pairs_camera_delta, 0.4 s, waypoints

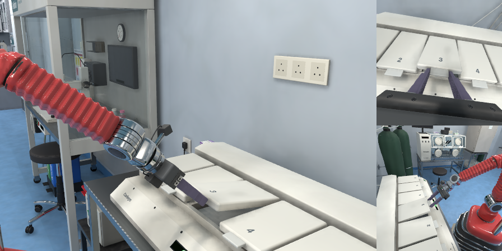R 19 191 959, 61 58 54, 53 22 -82, 60. Camera 526, 0 -97 -26

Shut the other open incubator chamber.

position x=-5 y=+32 z=+9 rotation rx=-0.4 ry=-0.2 rz=+0.7 grip=-4
